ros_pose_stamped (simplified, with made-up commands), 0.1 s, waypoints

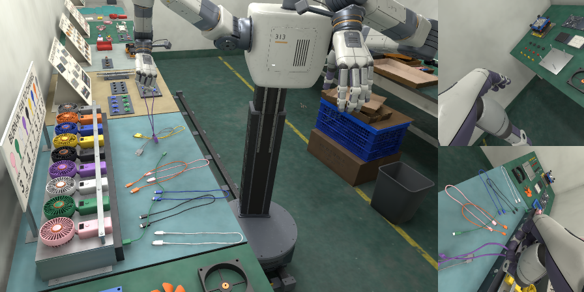R 91 -528 268, 7 -25 -97, 90 44 -5, 0, tips 18 39 107, 19 52 108, 7 45 63, -10 43 56, -22 42 51. L 607 -15 497, 0 0 -100, -100 0 0, 96, tips 15 12 123, 21 -106 124, 4 -106 125, -13 -107 122, -28 -104 102. Base. Camera 1285 -321 791, -84 6 -54, 4 100 5
right_pose: {position: {x: 0.0914, y: -0.5283, z: 0.2680}, orientation: {x: 0.524, y: 0.842, z: -0.089, w: 0.095}}
right_gripper: {position: 0.0000}
right_thumb: {thumb_x: 0.0177, thumb_y: 0.0390, thumb_z: 0.1069}
right_index: {index_x: 0.0191, index_y: 0.0518, index_z: 0.1084}
right_middle: {middle_x: 0.0066, middle_y: 0.0450, middle_z: 0.0629}
right_ring: {ring_x: -0.0101, ring_y: 0.0428, ring_z: 0.0557}
right_little: {little_x: -0.0218, little_y: 0.0418, little_z: 0.0509}
left_pose: {position: {x: 0.6069, y: -0.0154, z: 0.4974}, orientation: {x: 0.707, y: -0.707, z: 0.000, w: 0.001}}
left_gripper: {position: 0.0960}
left_thumb: {thumb_x: 0.0151, thumb_y: 0.0120, thumb_z: 0.1231}
left_index: {index_x: 0.0211, index_y: -0.1057, index_z: 0.1242}
left_middle: {middle_x: 0.0040, middle_y: -0.1062, middle_z: 0.1253}
left_ring: {ring_x: -0.0125, ring_y: -0.1069, ring_z: 0.1216}
left_little: {little_x: -0.0281, little_y: -0.1044, little_z: 0.1022}
base: {forward: 0.0000, left: 0.0000, turn_left: 0.000}

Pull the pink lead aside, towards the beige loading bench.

right_pose: {position: {x: 0.0946, y: -0.5416, z: 0.2892}, orientation: {x: 0.514, y: 0.847, z: -0.087, w: 0.103}}
right_thumb: {thumb_x: 0.0186, thumb_y: 0.0462, thumb_z: 0.1029}
right_index: {index_x: 0.0205, index_y: 0.0445, index_z: 0.1034}
right_middle: {middle_x: 0.0066, middle_y: 0.0451, middle_z: 0.0629}
right_ring: {ring_x: -0.0101, ring_y: 0.0427, ring_z: 0.0558}
right_little: {little_x: -0.0214, little_y: 0.0417, little_z: 0.0510}
left_pose: {position: {x: 0.6069, y: -0.0155, z: 0.4974}, orientation: {x: 0.707, y: -0.707, z: 0.000, w: 0.000}}
base: {forward: 0.0000, left: 0.0000, turn_left: -0.001}
